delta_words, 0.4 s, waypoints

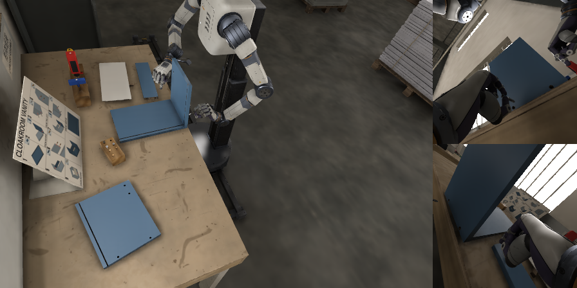R -151 973 1178, -18 88 -44, -34 -47 -82, 0, tips 21 44 80, 17 47 124, 6 44 75, -10 41 66, -23 39 60. L 43 1017 1051, -89 2 -46, 1 100 3, 0, tips 18 -36 106, 19 -54 109, 6 -44 65, -10 -42 58, -21 -41 53. Base. Camera 1888, 13 76 63, 99 -16 0

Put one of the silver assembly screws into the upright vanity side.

R left 1 down 1t501501500i500502501m500499500r500500501l500500500 L left 40 down 10 away 81 tipnear 3 cw 1 tipleft 4 open 1t501494497i501505497m500499498r500499498l500499499 B500500500
